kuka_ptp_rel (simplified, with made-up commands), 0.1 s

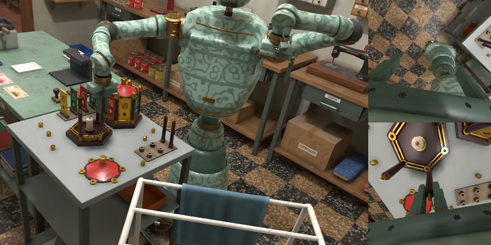R joints 85 56 -84 88 117 -105 5, 510 -356 165, -1 0 -100, -87 50 1, 14. L joints 147 54 -114 120 162 -114 99, 353 239 409, 1 0 -100, 0 -100 0, 110. Torso joints 368. Base. Camera 1612 238 852, -85 -20 -50, -30 95 13

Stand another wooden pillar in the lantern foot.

R: PTP_REL {A1 -0.11, A2 0.14, A3 0.05, A4 -0.13, A5 -0.08, A6 0.12, A7 -0.33}
R: GRIP(0.4)
